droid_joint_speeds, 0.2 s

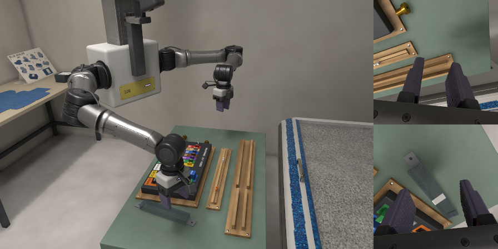R joints 95 34 -114 63 -78 71 29, 670 -309 117, 5 -1 -100, -3 -100 1, 63. L joints 90 59 -91 125 -91 89 -113, 420 250 179, 0 0 -100, 0 100 0, 33. Torso joints 362. Base. Camera 1184 -758 705, -64 63 -44, 71 70 -2

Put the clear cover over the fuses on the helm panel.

[-0.35, -0.48, 0.12, -0.57, 0.04, 0.00, -1.16, 0.38, 0.00, -0.01, 0.00, 0.00, 0.00, 0.00, 0.01, 0.65, 0.000, 0.000, 0.000, 0.00]
